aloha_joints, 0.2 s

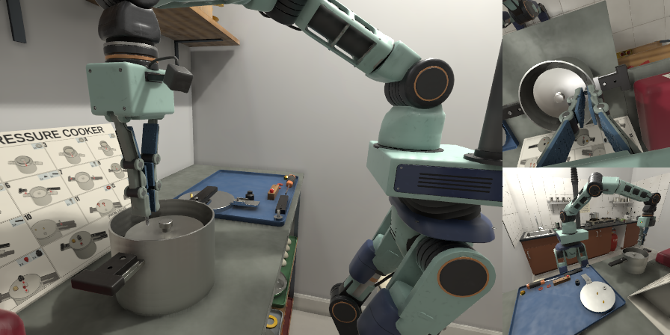R joints -14 58 54 72 -45 72 -112, 476 409 986, -1 0 -100, 1 100 0, 8. Torso joints 402. Base. Camera 235 719 1124, 25 -94 -23, -97 -26 2
[-0.248, 1.005, 0.938, 1.257, -0.789, 1.264, -1.947, 0.06, 0.402, 0.000, 0.000, 0.000]

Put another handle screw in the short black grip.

[-0.369, 1.124, 0.961, 1.044, -0.855, 1.341, -2.290, 0.04, 0.402, 0.000, 0.000, 0.000]
